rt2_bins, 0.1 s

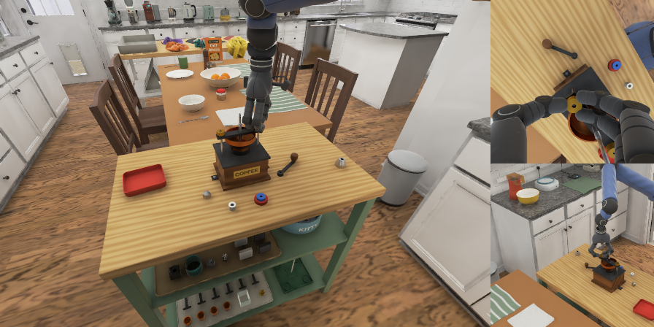R 782 -79 172, -1 0 -100, -91 42 1, 12, tips 0 -18 157, 15 15 158, -15 16 158. Base. Head -3 38. Camera 143 -8 526, 79 -3 -62, -4 -100 0

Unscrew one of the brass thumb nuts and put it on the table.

0 128 128 129 128 128 167 255 128 128 128 128 128 128 128 129 128 128 128 128 128 128
